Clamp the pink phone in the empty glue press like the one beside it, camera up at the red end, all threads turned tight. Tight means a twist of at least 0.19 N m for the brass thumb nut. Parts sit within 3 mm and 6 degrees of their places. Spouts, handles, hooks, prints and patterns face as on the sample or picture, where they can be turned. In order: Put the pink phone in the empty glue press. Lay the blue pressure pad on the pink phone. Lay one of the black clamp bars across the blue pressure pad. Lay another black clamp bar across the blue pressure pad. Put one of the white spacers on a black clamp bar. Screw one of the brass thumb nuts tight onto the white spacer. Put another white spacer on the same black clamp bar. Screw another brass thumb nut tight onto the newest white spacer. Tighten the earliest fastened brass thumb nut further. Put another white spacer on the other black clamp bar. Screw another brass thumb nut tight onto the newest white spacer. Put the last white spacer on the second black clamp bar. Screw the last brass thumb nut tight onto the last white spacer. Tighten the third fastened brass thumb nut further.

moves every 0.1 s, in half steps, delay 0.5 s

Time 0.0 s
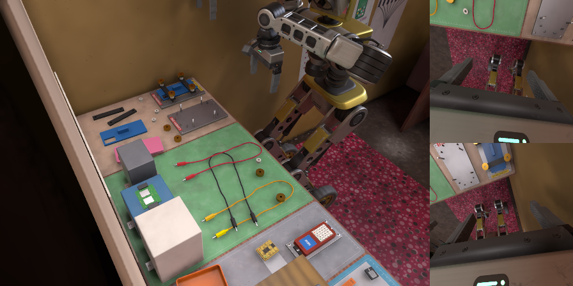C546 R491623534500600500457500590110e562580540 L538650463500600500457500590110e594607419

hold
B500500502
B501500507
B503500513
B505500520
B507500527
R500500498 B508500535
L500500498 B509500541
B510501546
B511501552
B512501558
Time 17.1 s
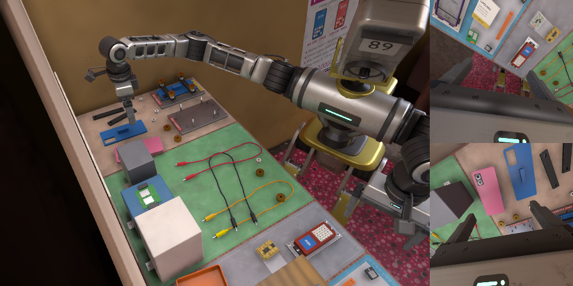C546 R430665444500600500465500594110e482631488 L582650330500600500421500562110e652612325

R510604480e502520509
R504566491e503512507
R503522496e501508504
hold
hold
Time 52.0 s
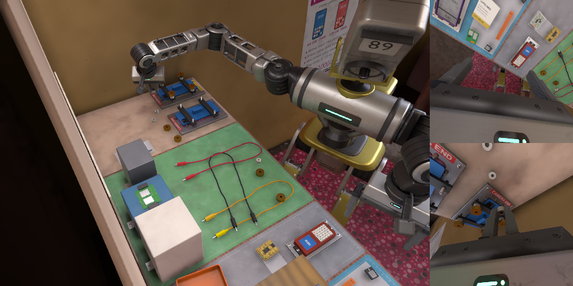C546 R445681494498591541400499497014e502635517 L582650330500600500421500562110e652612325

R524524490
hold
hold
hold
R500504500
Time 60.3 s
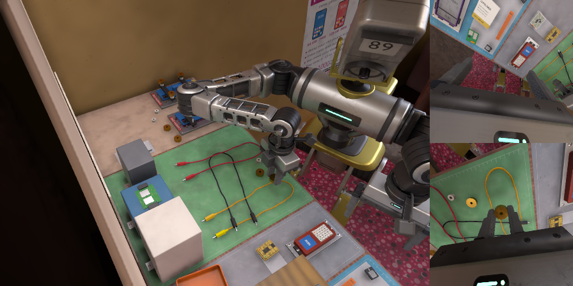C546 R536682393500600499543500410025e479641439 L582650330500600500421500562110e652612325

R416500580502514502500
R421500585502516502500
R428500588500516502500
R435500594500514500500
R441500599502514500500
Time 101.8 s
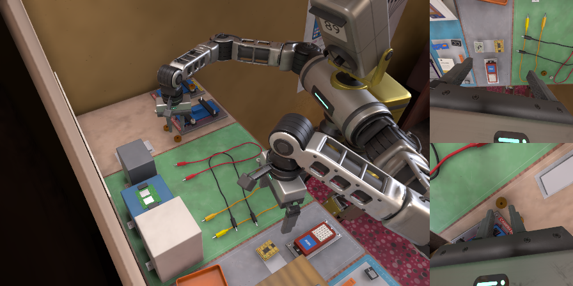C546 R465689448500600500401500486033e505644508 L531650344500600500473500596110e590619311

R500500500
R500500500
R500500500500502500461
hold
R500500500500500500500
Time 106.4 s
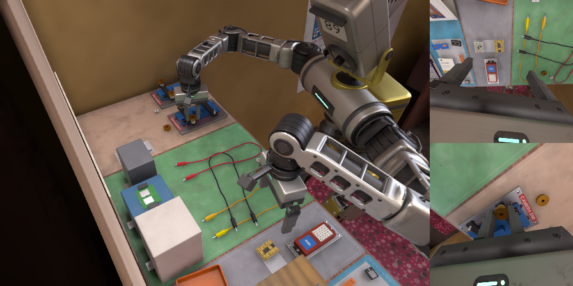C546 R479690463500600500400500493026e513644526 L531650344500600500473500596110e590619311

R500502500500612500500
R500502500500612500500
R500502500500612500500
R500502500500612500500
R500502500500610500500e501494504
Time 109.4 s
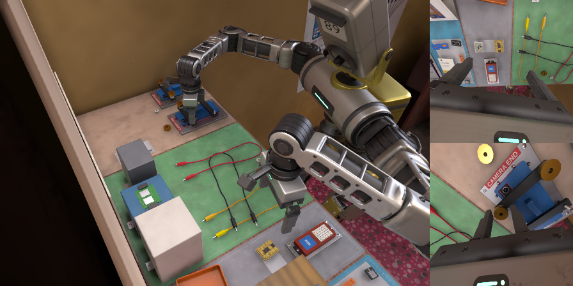C546 R479690464500600500492500600036e513644526 L531650344500600500473500596110e590619311

R500500500500384500500e498496498
R500500500500386500500
R500500500500386500500
R500500500500386500500
R500500500500386500500e498494500
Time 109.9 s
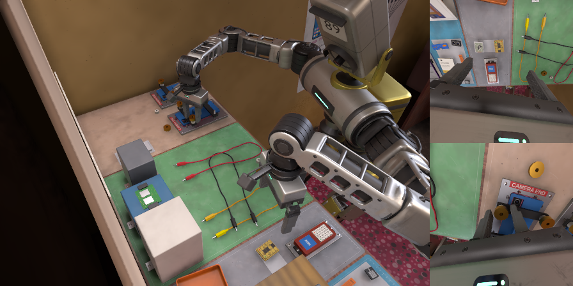C546 R479690463500600500410500543036e513645526 L531650344500600500473500596110e590619311

R500500500500386500500
R500500500500386500500
R500500500500384500500
R500500500500384500500
R500500500500386500500e500496500
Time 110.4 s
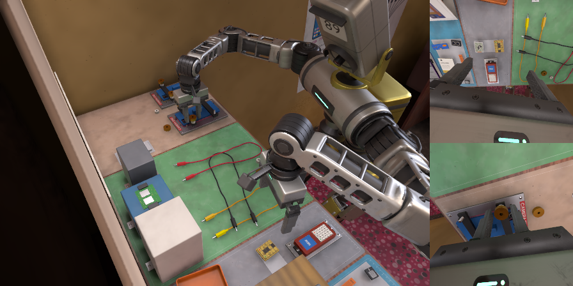C546 R479690463500600500418500443036e513645526 L531650344500600500473500596110e590619311

R500500500500386500500
R500500500500386502500
R500500500500394500500
R500500500500432500500
R500500500500474500500
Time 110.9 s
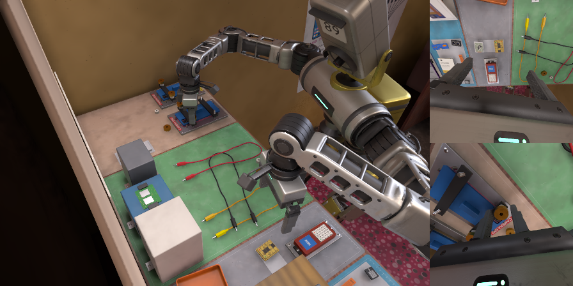C546 R479690463501600500519500402036e513644526 L531650344500600500473500596110e590619311

hold
hold
R500500500500546500464
R500500500500592500500e500494502
R500500500500614500500
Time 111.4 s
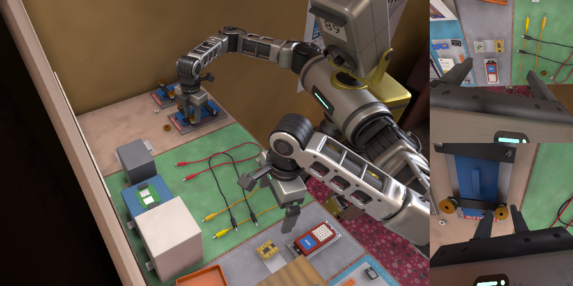C546 R479690463500600500579500439036e513645526 L531650344500600500473500596110e590619311

R500500500500616500500
R500500500500614500500
R500500500500614500500
R500500500500614500500e500496500
R500500500500616500500
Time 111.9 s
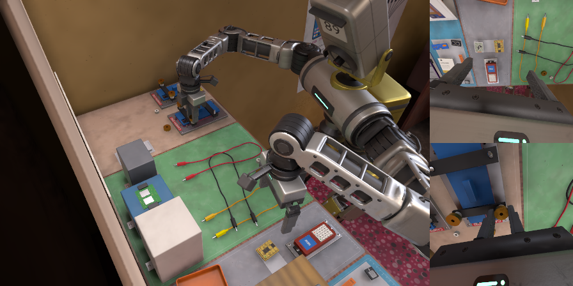C546 R479690463500600500547500412026e513644526 L531650344500600500473500596110e590619311

R500500500500616500500
R500500500500614500500
R500500500500614500500e500498500
R500500500500614500500
R500500500500614500500
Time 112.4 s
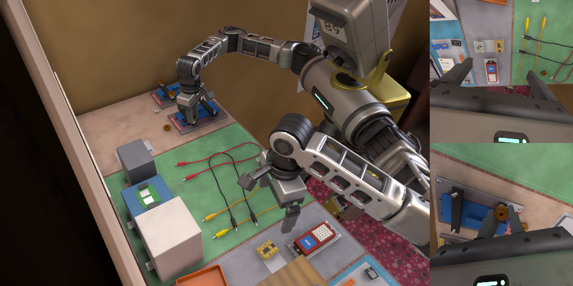C546 R479690463500600500447500415026e513644526 L531650344500600500473500596110e590619311

R500500500500616500500e500496502
R500500500500616500500
R500500500500614500500
R500500500500614500500
R500500500500614500500
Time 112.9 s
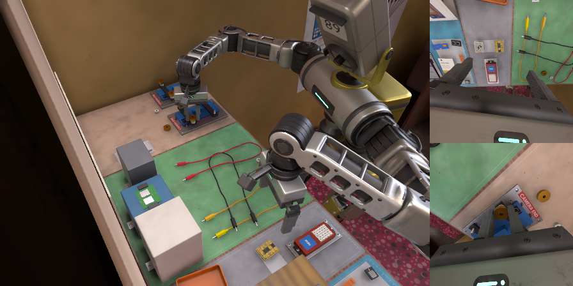C546 R479690463500600500401500514026e513645526 L531650344500600500473500596110e591619311

R500500500500614500500e500496500
R500500500500616500500
R500500500500616500500
R500500500500614500500
R500500500500614500500e498494500
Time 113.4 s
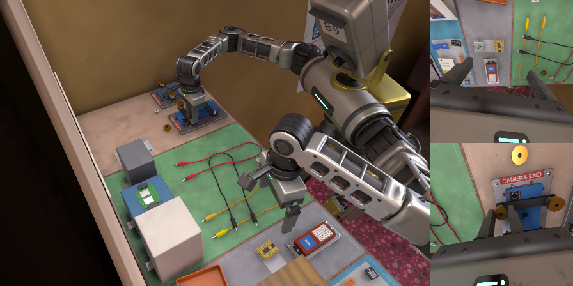C546 R479690463500600500453500589026e513644526 L531650344500600500473500596110e590619311

R500500500500614500500
R500500500500616500500
R500500500500616500500
R500500500500614500500
R500500500500606500500
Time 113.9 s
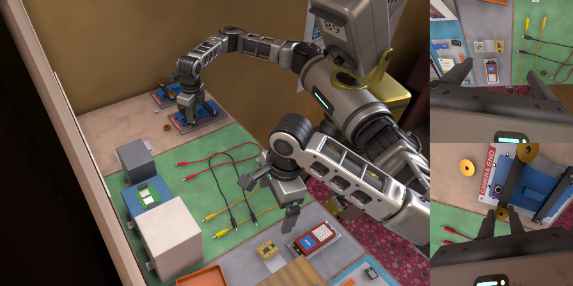C546 R479690463500600500562500579026e513644526 L531650344500600500473500596110e590619311

R500500500500568500500e498494498
R500500500500526500500
hold
hold
R500498500500454500510
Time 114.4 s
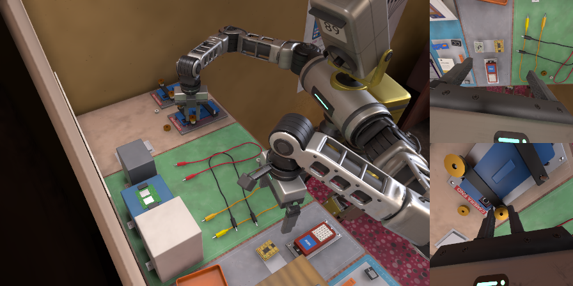C546 R479690463500600500599500488026e513645526 L531650344500600500473500596110e590619311

R500498500500408500500
R500500500500386500500
R500502500500386500500
R500500500500386500500e498496498
R500500500500386500500
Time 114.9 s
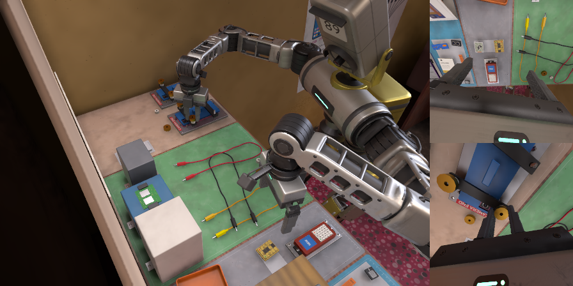C546 R479690463500600500598500479026e513644526 L531650344500600500473500596110e590619311

R500500500500384500500
R500500500500384500500
R500498500500386500500e500494502
R500500500500386500500
R500500500500386500500
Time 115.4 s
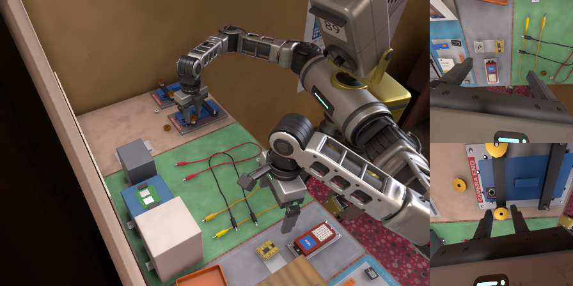C546 R479690463500600500561500579036e513644526 L531650344500600500473500596110e590619311

R500500500502386500500
R500500500502386500500
R500500500500384500500e500498500
R500500500500384500500
R500500500500386500500
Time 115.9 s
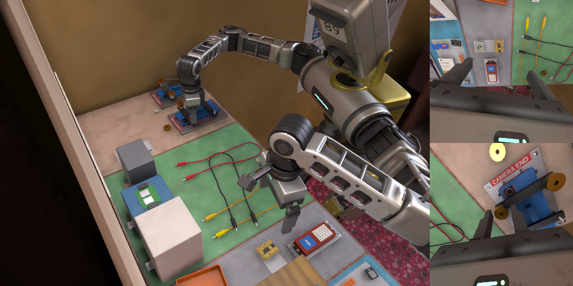C546 R479690463500600500461500592036e513644526 L531650344500600500473500596110e590619311

R500500500500386500500
R500500500500386500500e498496498
R500500500500386500500
R500500500500386500500
R500500500500386500500
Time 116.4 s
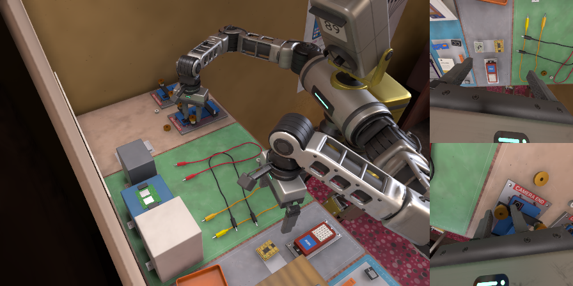C546 R479690464500600500403500523036e513644526 L531650344500600500473500596110e590619311

R500500500500386500500
R500500500500384500500e500494502
R500500500500384500500
R500500500500386500500
R500500500500386500500
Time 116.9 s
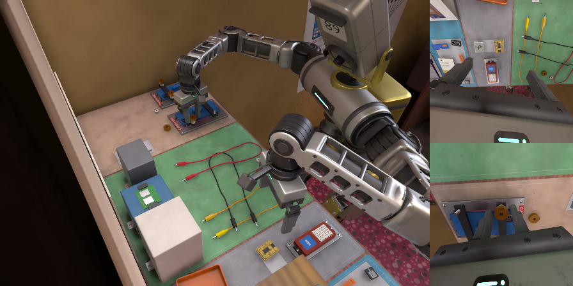C546 R479690463500600500439500420036e513645526 L531650344500600500473500596110e590619311

R500500500500386500500
R500500500500394500500e500496500
R500500500500432500500
R500500500500474500500
hold
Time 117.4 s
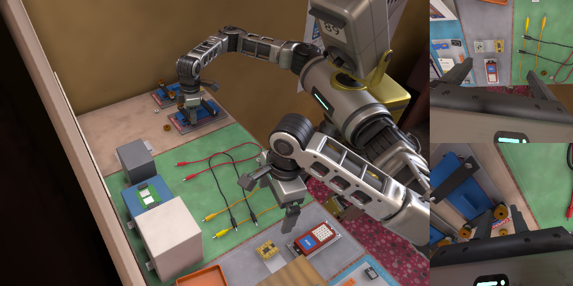C546 R479690463500600500529500404036e513644526 L531650344500600500473500596110e590619311

hold
R500500500500546500464
R500500500500592500500
R500500500500614500500
R500500500500616500500e501494504
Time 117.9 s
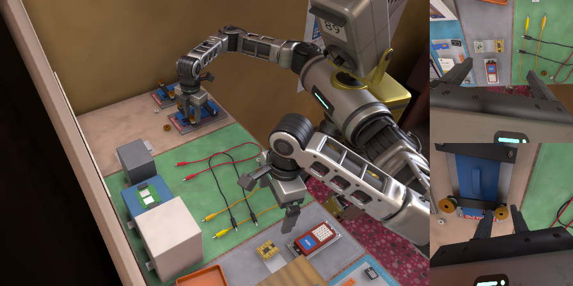C546 R479690463500600500579500439036e513644526 L531650344500600500473500596110e590619311

R500500500500614500500
R500500500500614500500
R500500500500614502500
R500500500500616500500
R500500500500616500500
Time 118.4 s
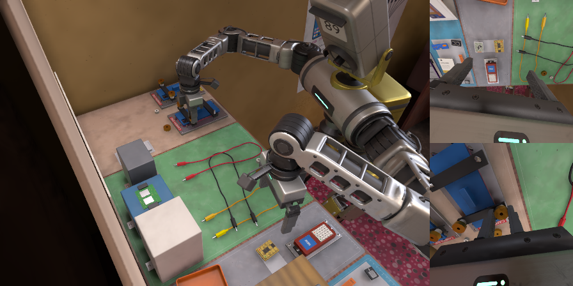C546 R479690463501600500517500401025e513644526 L531650344500600500473500596110e590619311

R500500500500614500500e500492502
R500500500500614500500
R500500500500614500500
R500498500500614500500
R500498500500616500500
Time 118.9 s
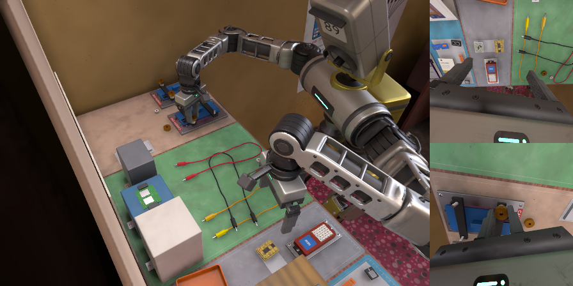C546 R479690463501600500430500429025e513645526 L531650344500600500473500596110e590619311

R500498500500616500500
R500498500500614500500e500498500
R500498500500614500500
R500498500500614500500
R500498500500616500500e498496498
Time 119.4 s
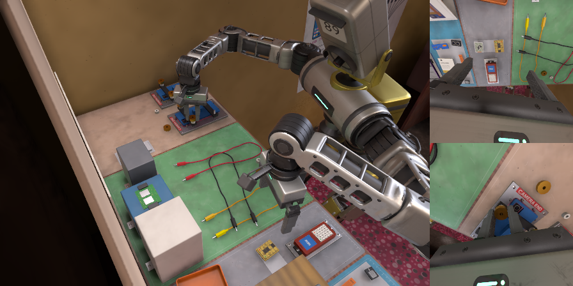C546 R479690463500600500406500535025e513644526 L531650344500600500473500596110e590619311

R500498500500616500500
R500498500500614500500
R500498500500614500500
R500498500500614500500e498494500
R500498500500614500500
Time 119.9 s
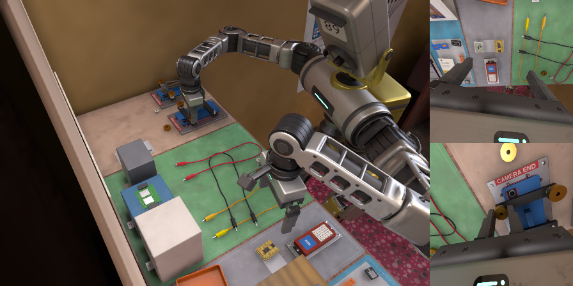C546 R479690463500600500473500596025e513645526 L531650344500600500473500596110e590619311

R500498500500616500500
R500498500500616500500
R500498500500614500500
R500498500500606500500e498494498
R500498500500568500500
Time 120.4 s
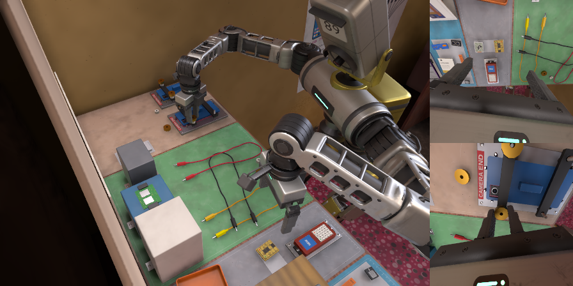C546 R479690463500600500577500564025e513644526 L531650344500600500473500596110e590619311

R500498500500526500500
hold
hold
hold
hold
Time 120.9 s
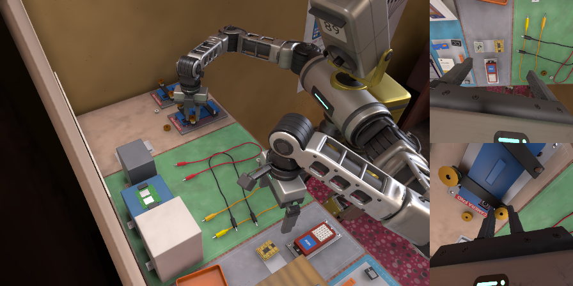C546 R479690464500600500598500478025e513644526 L531650344500600500473500596110e590619311

R500496500
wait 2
R500496500500454500511
R500496500500408500500
R500496500500388500500
R500500500500386498500
R500500500500384498500e500494502
R502502500500384500500
R500500500500386500500
